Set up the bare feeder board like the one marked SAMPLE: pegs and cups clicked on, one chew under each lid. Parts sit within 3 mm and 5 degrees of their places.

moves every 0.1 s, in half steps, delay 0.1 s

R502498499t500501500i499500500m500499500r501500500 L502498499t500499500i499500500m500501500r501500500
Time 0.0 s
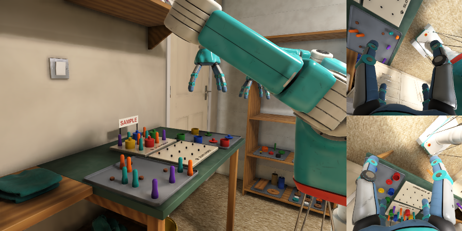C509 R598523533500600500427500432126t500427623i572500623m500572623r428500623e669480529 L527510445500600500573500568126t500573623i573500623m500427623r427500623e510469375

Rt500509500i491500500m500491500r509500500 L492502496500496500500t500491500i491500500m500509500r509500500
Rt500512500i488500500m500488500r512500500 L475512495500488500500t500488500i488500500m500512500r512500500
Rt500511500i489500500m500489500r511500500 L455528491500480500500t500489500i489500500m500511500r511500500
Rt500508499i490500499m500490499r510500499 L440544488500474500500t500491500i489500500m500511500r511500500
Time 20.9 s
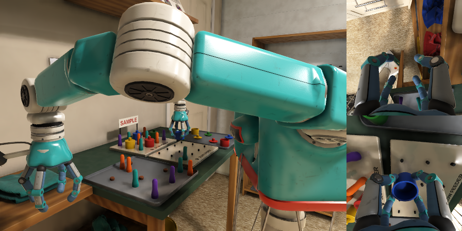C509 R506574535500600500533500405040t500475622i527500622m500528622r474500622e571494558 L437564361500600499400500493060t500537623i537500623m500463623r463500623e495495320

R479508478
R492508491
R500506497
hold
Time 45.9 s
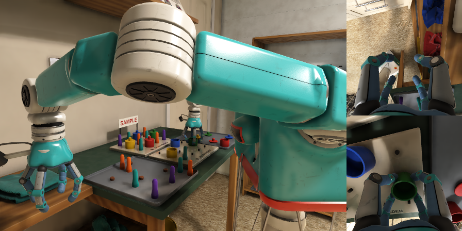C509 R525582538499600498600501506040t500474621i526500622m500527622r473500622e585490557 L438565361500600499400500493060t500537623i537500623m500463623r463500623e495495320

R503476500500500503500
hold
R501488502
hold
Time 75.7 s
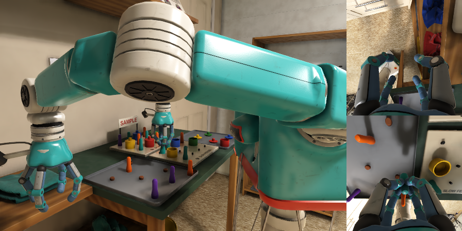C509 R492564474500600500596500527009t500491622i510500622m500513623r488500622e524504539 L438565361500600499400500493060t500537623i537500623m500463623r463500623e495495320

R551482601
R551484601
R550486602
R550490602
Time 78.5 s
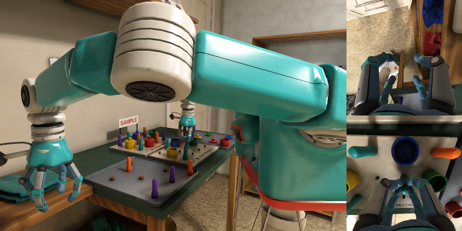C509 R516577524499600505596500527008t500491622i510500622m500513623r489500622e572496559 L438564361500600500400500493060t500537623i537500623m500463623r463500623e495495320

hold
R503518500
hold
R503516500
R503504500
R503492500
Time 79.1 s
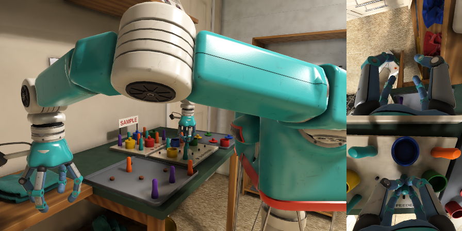C509 R516577524499600505596500527008t500491622i510500622m500513623r489500621e572496559 L438564361500600500400500493060t500537623i537500623m500463623r463500623e495495320

R503490500
R500490500
hold
hold
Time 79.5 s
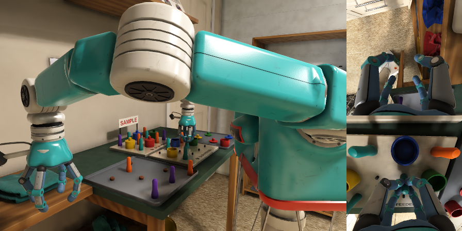C509 R516577524500600504596499527009t500491622i510500622m500513623r488500622e572495559 L438564361500600499400500493060t500537623i537500623m500463623r463500623e495495320

R500492500t500527478i463500465m500460464r537500467
R500494500t500510494i484500491m500483491r515500492
Rt500499500i501500500m500500501r499500500
Rt500498500i502500500m500501500r498500500
R500494500t500497499i502500499m500503499r498500499
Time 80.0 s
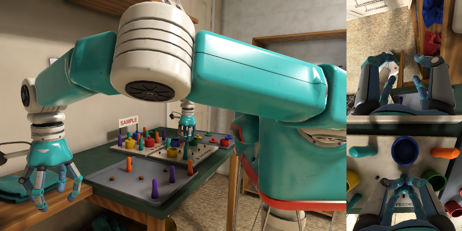C509 R516577524499600504596500527011t500490622i511500623m500514624r487500623e572495559 L438564361500600499400500493060t500537623i537500623m500463623r463500623e495495320

R502492499t500497499i503500499m500503499r497500499
R503474500t500490500i510500499m500508498r491500499
R502454496t500491501i509500500r491500500
R495440470t500493501m500505500r494500501
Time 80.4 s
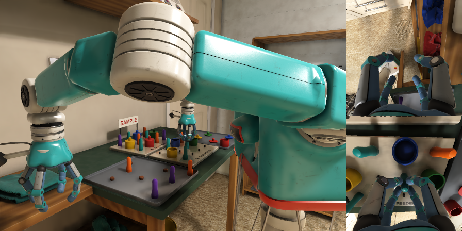C509 R516573524499600505596500527023t500483622i517500622m500519623r481500622e574494558 L438564361500600499400500493060t500537623i537500623m500463623r463500623e495495320

R488436442t500497501i504500501
R480448417499498498500e435508495
R477464402e409512488
R473478391
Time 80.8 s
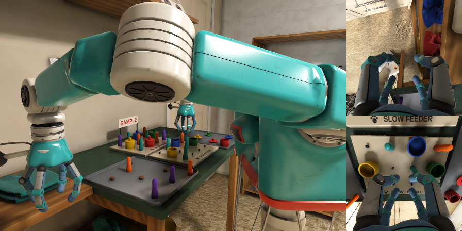C509 R513562510499600504596500528032t500478623i522500623m500523623r477500623e561495557 L438564361500600499400500493060t500537623i537500623m500463623r463500623e495495320

R474488389497500500500
R475494390497498500500
R475498390
R474504389
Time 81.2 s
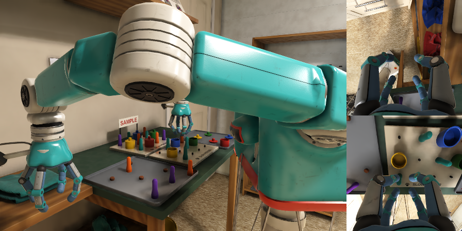C509 R507560487499600503596500529032t500478623i523500623m500523623r477500623e536500548 L438564361500600499400500493060t500537623i537500623m500463623r463500623e495495320

R474506389e395516419
R475508390497498500500e408512413
R475510390
R475512390
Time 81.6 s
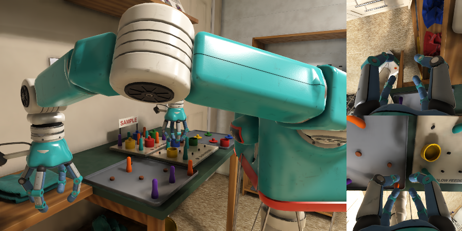C509 R500562463500600503596499529032t500478623i523500623m500523623r477500623e515503529 L438564361500600499400500493060t500537623i537500623m500463623r463500623e495495320

R475514390
R475514390497498500500
R475516390
R476516392
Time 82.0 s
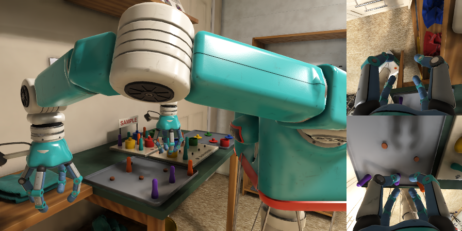C509 R495565443500600502595499530032t500478623i523500623m500523623r477500623e505506513 L437564361500600499400500493060t500537623i537500623m500463623r463500623e495495320

R476516394498498501500
R478514406
R481512422
R488508442497500500500
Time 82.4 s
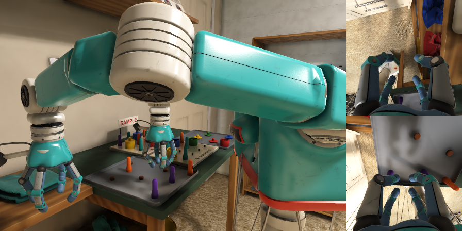C509 R489569419500600501595499531032t500478623i523500623m500523623r477500623e499510487 L438564361500600499400500493060t500537623i537500623m500463623r463500623e495495320

R493506461
R497504481
R499502496
hold
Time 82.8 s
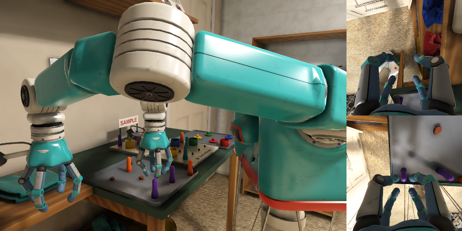C509 R487571411501600500595499531032t500478623i523500623m500523623r477500623e499511482 L438564361500600499400500493060t500537623i537500623m500463623r463500623e495495320

hold
R503498500
hold
R503500500
R503508500500498503500
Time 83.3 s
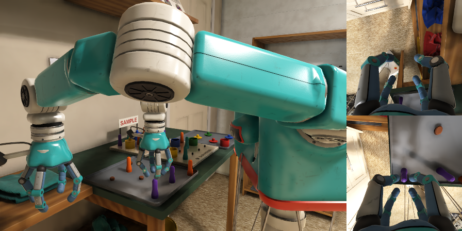C509 R487571411501600500595499531032t500478623i523500623m500523623r477500623e499512482 L438564361500600499400500493060t500537623i537500623m500463623r463500623e495495320

R504518499
R503528497
R502534499t500504500i496500500m500496500r503500500
R500530500t500505500i495500500m500495500r504500500
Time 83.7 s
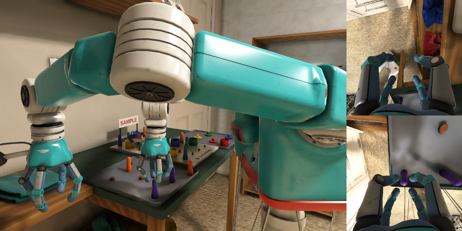C509 R487577411499600500595501532031t500478623i522500623m500523623r477500623e499515482 L438564361500600499400500493060t500537623i537500623m500463623r463500623e495495320

R503518500t500505500m500495500r504500500
R503506500t500505500i495500500m500495500r504500500
Rt500505500i495500500m500495500r504500500
Rt500505500i495500500m500495500r504500500
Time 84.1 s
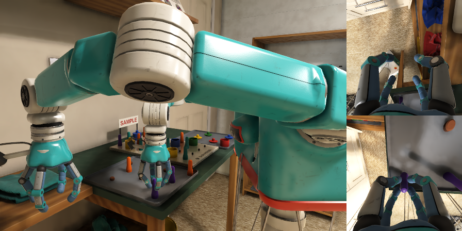C509 R487580411499600500595501532019t500485623i517500623m500517623r482500623e499517482 L438564361500600499400500493060t500537623i537500623m500463623r463500623e495495320

R500498500t500505500i495500500m500494500r505500500
Rt500505500i495500500m500494500r505500500
R503498500t500500499i494500499m500499499r505500500
Rt500500499i499500499r505500500
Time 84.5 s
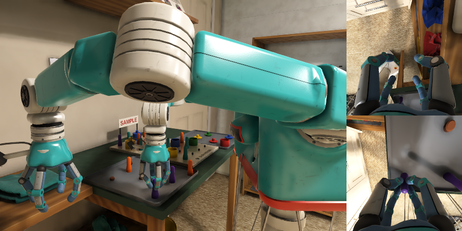C509 R487580411499600500595501532013t500488624i513500624m500514624r486500623e499517482 L438564361500600499400500493060t500537623i537500623m500463623r463500623e495495320

R503494500t500510495i488500493m500486493r511500494
R501478502t500525484i469500476m500466476r530500477
R501462510500502500500t500535471i457500455m500456455r541500456
R499464543t500531475i460500462m500459461r538500463
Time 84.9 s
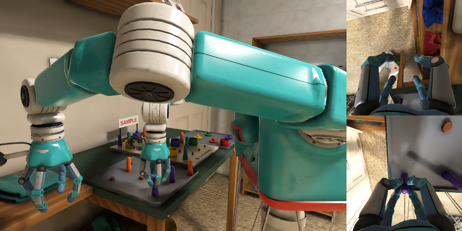C509 R487576412499600500595501531009t500490623i511500623m500512623r489500622e499514483 L438564361500600499400500493060t500537623i537500623m500463623r463500623e495495320

R498472578500504500500t500527479i464500468m500462467r534500470
R499478601500508500500t500527479
R498480606500508500500
R498484606500508500500
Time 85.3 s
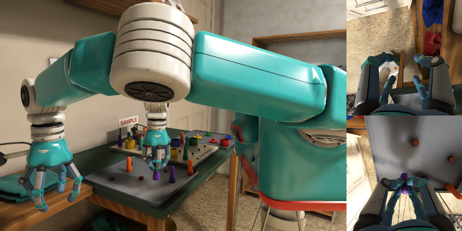C509 R487572431499600500596501527009t500490623i511500622m500512623r489500622e501511502 L438564361500600499400500493060t500537623i537500623m500463623r463500623e495495320

R498484606500508500500
R497484608500508500500
R497486608502510499500
R497486608502510499500e552482587
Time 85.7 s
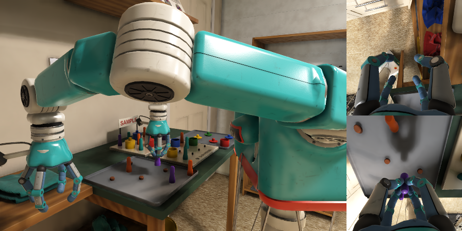C509 R486569454499600500598501521009t500490623i511500622m500512623r489500622e510509523 L438564361500600499400500493060t500537623i537500623m500463623r463500623e495495320

R498486606500508500500e557480583
R498488606500508500500
R497488608500508500500
R497490608502508499500
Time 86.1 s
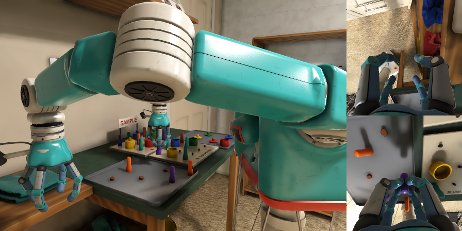C509 R486567477499600500599501515009t500490623i511500622m500512623r489500622e523505539 L438564361500600499400500493060t500537623i537500623m500463623r463500623e495495320

R497490605502508499500
R498492593500508500500
R499496579500508500500
R501502554501508502500
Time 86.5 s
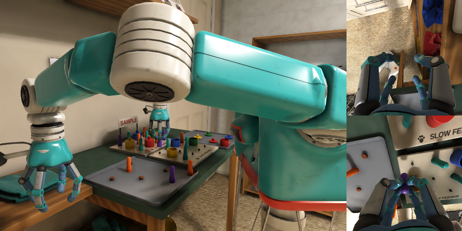C509 R485566498500600500600500509009t500490623i511500622m500512623r489500622e536504548 L438564361500600499400500493060t500537623i537500623m500463623r463500623e495495320

R500508531
R500508513500502500500
R501504504
R502502499r534500469
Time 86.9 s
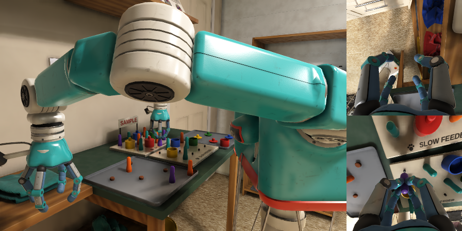C509 R485568502500600500600500506009t500490623i511500622m500512623r489500622e538504550 L438564361500600499400500493060t500537623i537500623m500463623r463500623e495495320

hold
hold
hold
R500506500
R500516500503500500500
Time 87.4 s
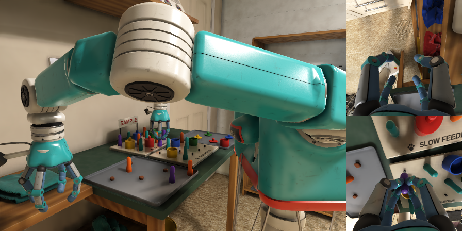C509 R485568502500600500600500506009t500490623i511500622m500512623r489500622e538504550 L438564361500600499400500493060t500537623i537500623m500463623r463500623e495495320

R500520500
R500520500502500499500
R503516500502500499500
R503514500
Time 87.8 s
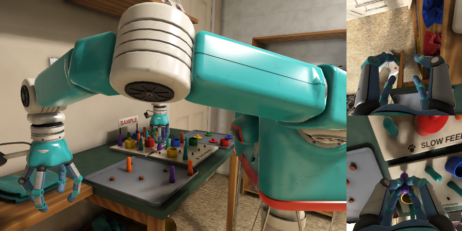C509 R484573502500600501600500506009t500490623i511500622m500512623r489500622e537506549 L438564361500600499400500493060t500537623i537500623m500463623r463500623e495495320

R502512499
R500514500
R501516502
R503520500t500529478i462500466m501461465r536500466e495506497
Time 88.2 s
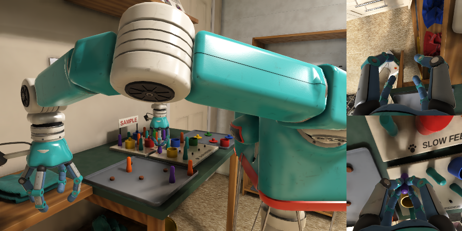C509 R484576502500600502600500506009t500490623i511500622m500512623r489500622e536508549 L438564361500600499400500493060t500537623i537500623m500463623r463500623e495495320

R503524500t500531473i460500459m501458458r539500460e499504498
R501526502t500534469i458500453m501456452r541500454
Rt500535467i457500449m500455448r541500452
hold
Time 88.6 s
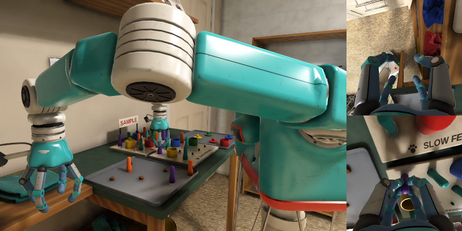C509 R485577502500600502600500506009t500490622i511500622m500512623r489500621e536508549 L438564361500600499400500493060t500537623i537500623m500463623r463500623e495495320

hold
R503504500
R503492500
R502490499
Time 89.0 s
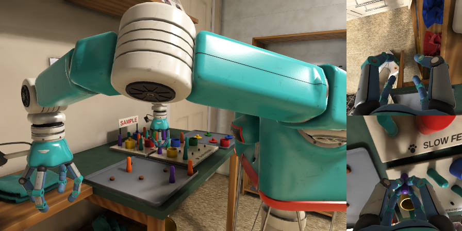C509 R485577502500600502600500506009t500490622i511500622m500512623r489500621e536508549 L438565361500600499400500493060t500537623i537500623m500463623r463500623e495495320

Rt500533470i458500453m500456452r540500456
Rt500533469m500456451
Rt500534467i457500449m500455448r541500452
Rt500528477i462500465m500461464r536500467
Rt500511494i484500491m500483491r515500491
